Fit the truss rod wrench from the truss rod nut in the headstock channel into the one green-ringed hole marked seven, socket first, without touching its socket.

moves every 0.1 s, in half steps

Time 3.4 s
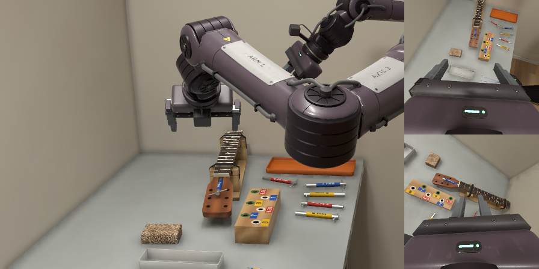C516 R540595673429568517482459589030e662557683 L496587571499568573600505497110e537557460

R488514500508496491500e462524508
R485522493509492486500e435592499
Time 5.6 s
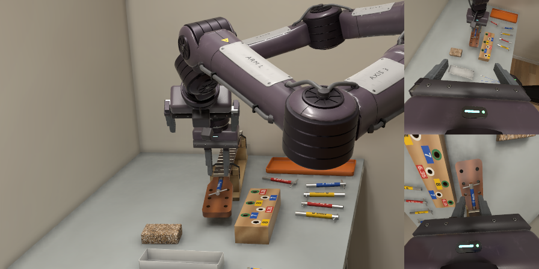C516 R501642651500599516401498516030e572553652 L495588571499568573600504497110e537557460

R498504498499492494500e478500459
hold
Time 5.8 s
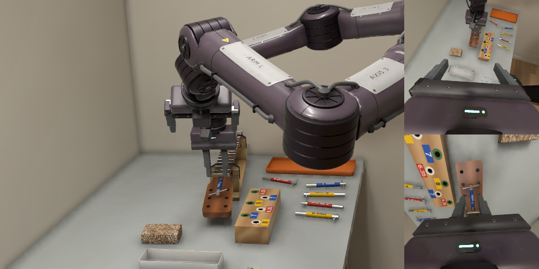C516 R501643650502599515401500513030e570553648 L496588571499568573600504497110e537557460

hold
hold
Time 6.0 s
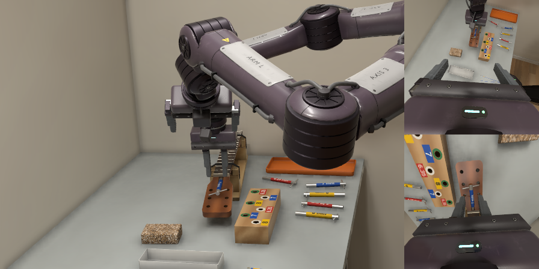C516 R501643651502599515401500513030e570553648 L496588571499568573600505497110e537557460

hold
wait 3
R508498500
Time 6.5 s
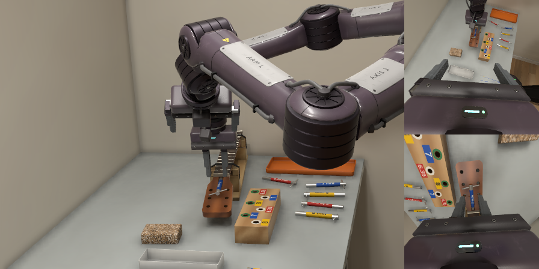C516 R501643650502599515401500513030e570553648 L496588571499568573600504497110e537557460

hold
hold
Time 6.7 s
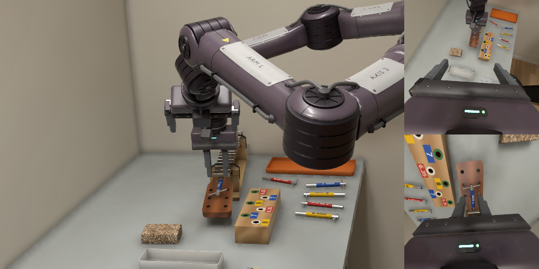C516 R501643650502599515401500513030e570552648 L496588571499568573600504497110e537557460

hold
R505512503500500500494e493498486
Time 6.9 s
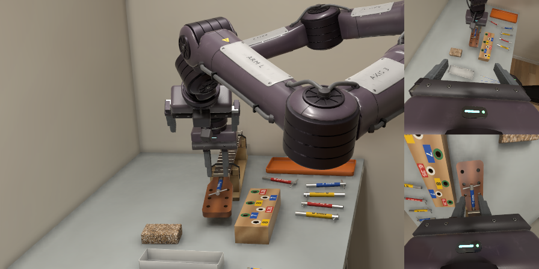C516 R501643650502599515401500513030e570552648 L496588571499568573600504497110e537557460

R507524506e488500481
R505528505e488506479
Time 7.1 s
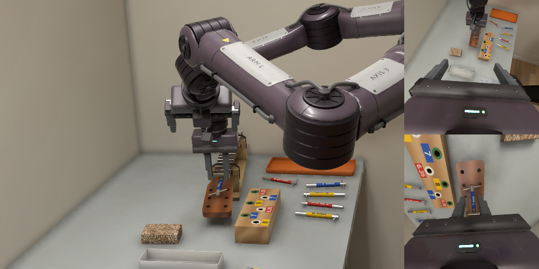C516 R502646651502599515401500513030e570552647 L496588571500568573600504497110e537557460

R505530503500500500500e490510478
R505528503502500500494e488512477 L504500501
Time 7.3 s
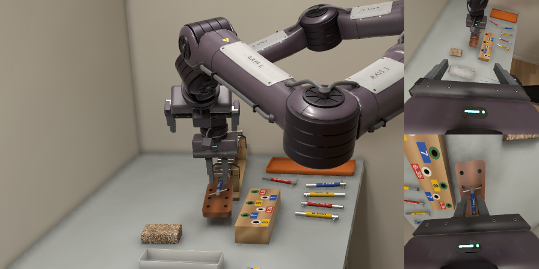C516 R502649651502599515401500513024e569553646 L496588571499568573600504497110e537557460

R505522503
R506518501
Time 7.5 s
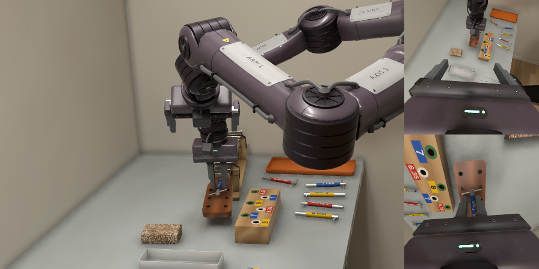C516 R502652652502599516401500513018e569553644 L496588571499568573600504497110e537557460

R506514501
R504510501
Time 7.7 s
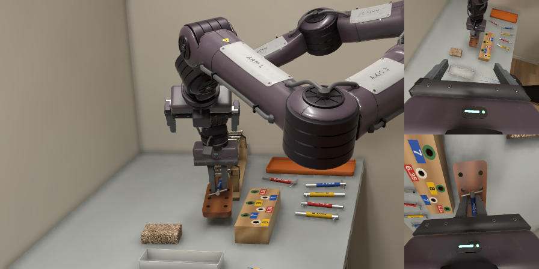C516 R502654652502599516401500513018e568555644 L496588571499568573600505497110e537557460

R504506501
hold
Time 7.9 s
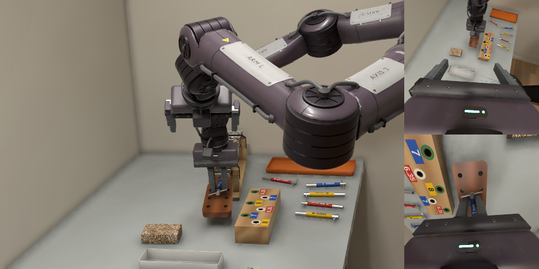C516 R502655652502599516401500513018e568555643 L496588571499568573600505497110e537557460

R506498501
R506498501500500500494
hold
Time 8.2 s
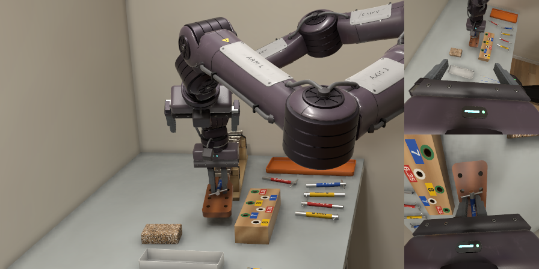C516 R502655652502599516401500513018e568555643 L496588571499568573600504497110e537557460

hold
hold
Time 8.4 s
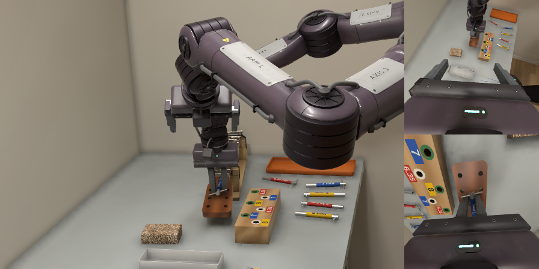C516 R502655652502599516401500513012e568555643 L496588571499568573600504497110e537557460

R506498501500500500496
hold
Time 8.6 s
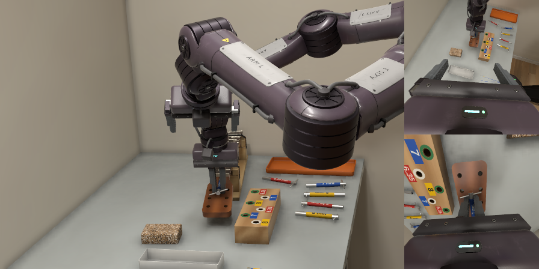C516 R501655652502599516401500513010e568555643 L495588571499568573600504497110e537557460

hold
hold
R507498495498500500497
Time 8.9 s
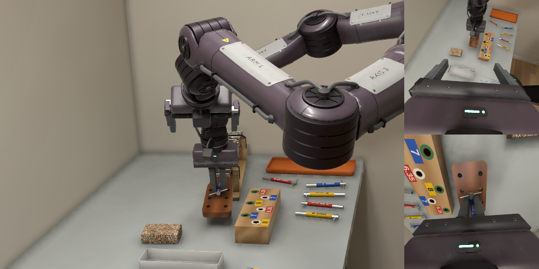C516 R501655652502599516401500513010e568555643 L496588571499568573600504497110e537557460

R506498491
R504498482
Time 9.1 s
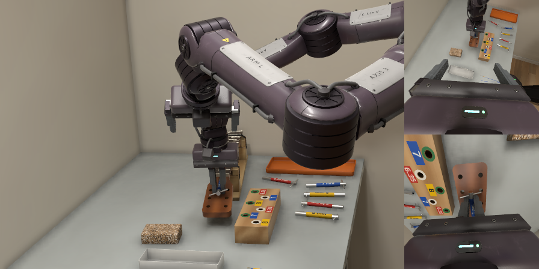C516 R501655651502599516401500513010e568555643 L496588571499568573600504497110e537557460

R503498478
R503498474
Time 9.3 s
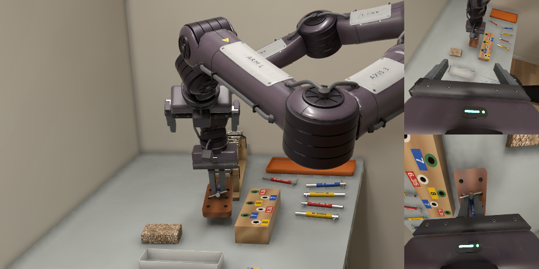C516 R501655648502599516401500513010e568555642 L496588571499568573600505497110e537557460

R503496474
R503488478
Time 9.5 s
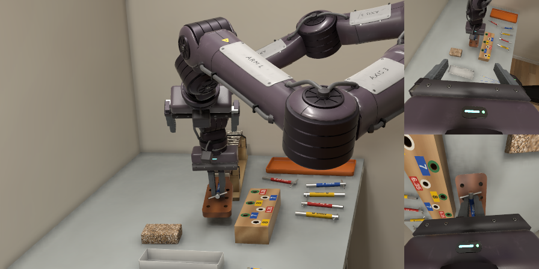C516 R501654645502599516401500513010e567555641 L495588571500568573600504497110e537557460

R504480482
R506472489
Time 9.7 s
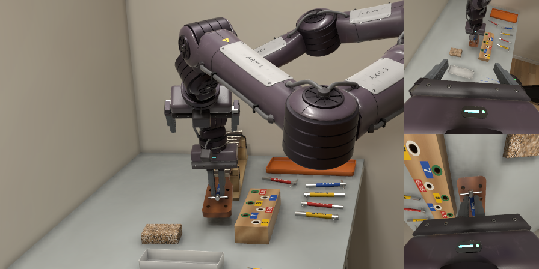C516 R501652643502599515401500513011e567554641 L496588571499568573600504497110e537557460

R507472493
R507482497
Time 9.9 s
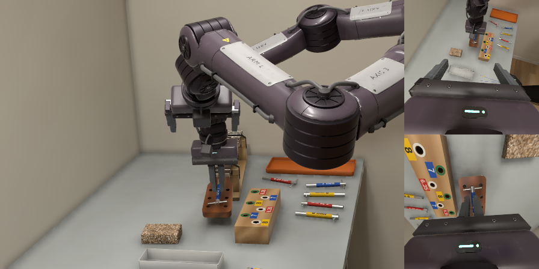C516 R501649643502599515401500513005e567552642 L496588571499568573600505497110e537557460

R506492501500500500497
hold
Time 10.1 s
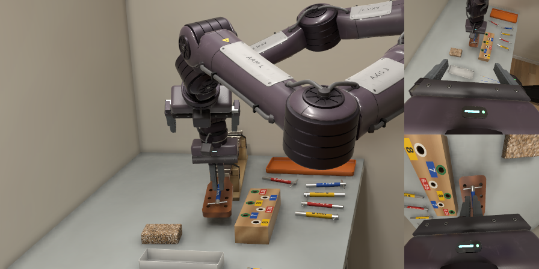C516 R501649643502599516401500513005e567552643 L496588571499568573600504497110e537557460

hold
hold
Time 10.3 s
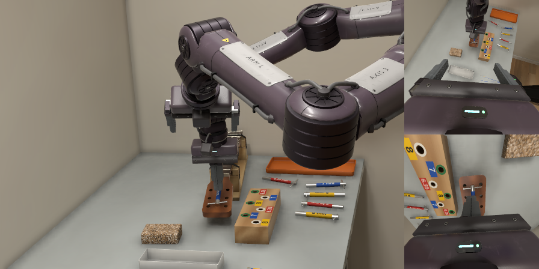C516 R501649643502599516401500513000e567552643 L496588571500568573600504497110e537557460

R504498501500500500522
hold
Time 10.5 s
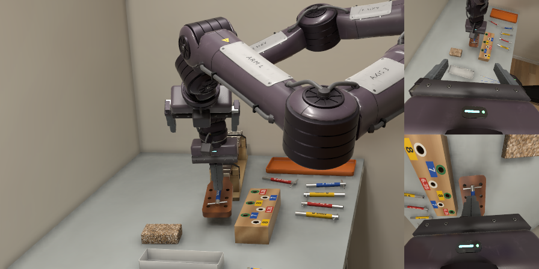C516 R501649643502599516401500513000e567552642 L496588571499568573600505497110e537557460

hold
hold
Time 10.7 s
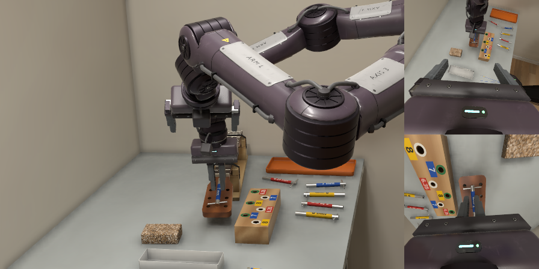C516 R501649643503599516401501513019e567552642 L496588571499568573600504497110e537557460

hold
hold
R506500501
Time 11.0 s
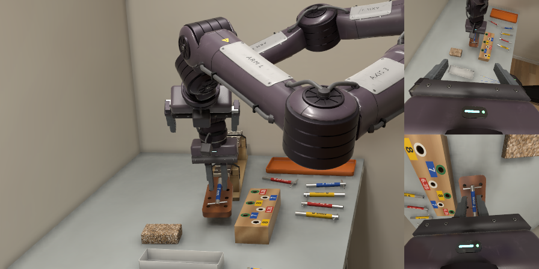C516 R501649643503599516401501513022e567552642 L496588571499568573600504497110e537557460

R504508501506500499500
R502518502513498499500
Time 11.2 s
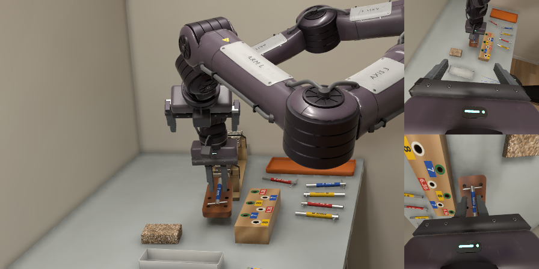C516 R501650643503598519401501513022e567552641 L496588571499568573600505497110e537557460

R502520502516498499500
R504520503518500500500
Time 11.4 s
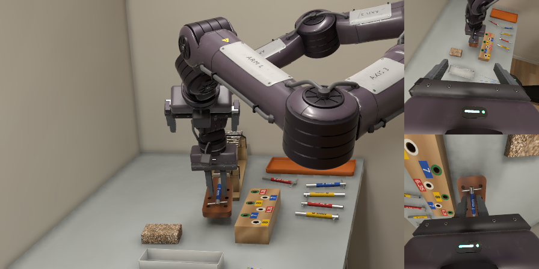C516 R501653643503597525401500512022e566554637 L496588571499568573600504497110e537557460

R505520505515500499500
R503516505508498500500
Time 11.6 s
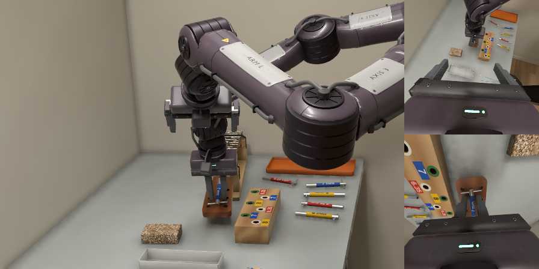C516 R500655644504595530401500512022e565557633 L495588571499568573600504497110e537557460

R505510503504498501500
R505506503
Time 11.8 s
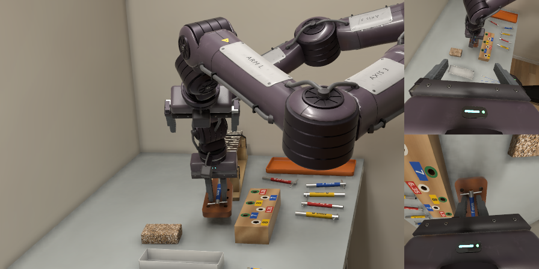C516 R500656644503595531401500511022e565558631 L496588571499568573600504497110e537557460

R505504503
R506502501
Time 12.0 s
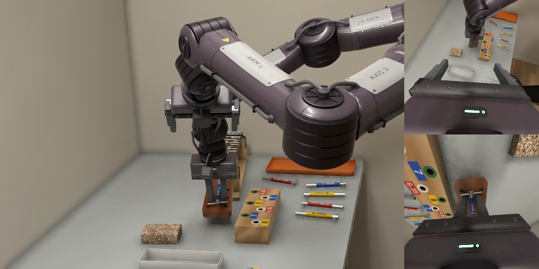C516 R500657644503595531401500511022e565559631 L496588571499568573600505496110e537557460

hold
R506498501500500500494
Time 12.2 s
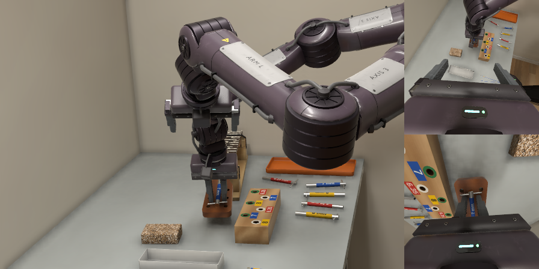C516 R500657644503595531401500511022e565559631 L496588571499568573600505497110e537557460

hold
hold
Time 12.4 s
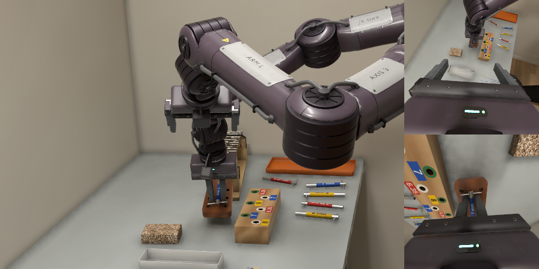C516 R500657644503595531401500511016e565559631 L496588571499568573600504497110e537557460

R506498501500500500494
hold
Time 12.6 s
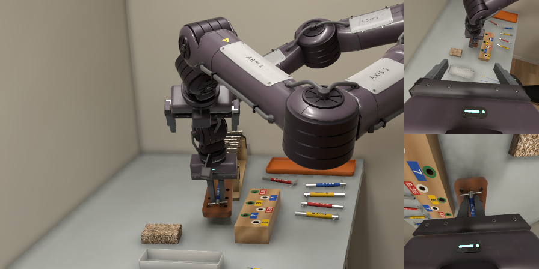C516 R500657644504595531401500511012e564559630 L496588571499568573600504497110e537557460

R506498499500500500496
hold
